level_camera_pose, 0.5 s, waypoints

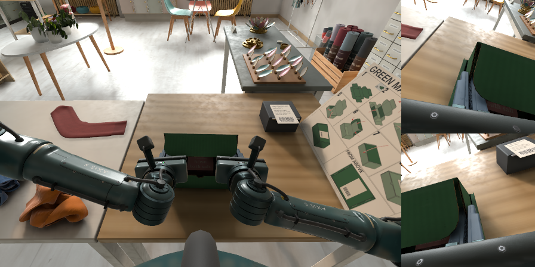R 95 413 360, 4 42 91, 100 3 -6, 2. L -91 412 361, -4 42 91, 100 -4 6, 2. Base. Head 0 43. Camera 528, 0 68 73, 100 0 0
R524603340504542591600503494002 L477603340496542591600496506002 B500500500 E500500

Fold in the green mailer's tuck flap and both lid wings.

R524609337500522598600502499015 L477609338498520598600500502000
